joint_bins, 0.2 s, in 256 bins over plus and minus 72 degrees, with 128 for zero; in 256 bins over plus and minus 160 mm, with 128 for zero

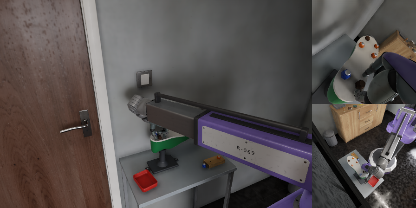R joints -19 86 206 -34 -99 109, 707 118 206, 0 1 -100, -3 -100 -1, 11, tips 15 31 123, 15 78 123, 6 36 87, -9 31 78, -19 32 71. Torso joints 694. Base. Camera -52 488 755, 83 -39 -41, -43 -90 -2

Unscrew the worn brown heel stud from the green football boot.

128 128 128 128 128 128 0 128 128 128 128 131 127 128 128 128 128 128 128 128 128 128 128 128 128 128
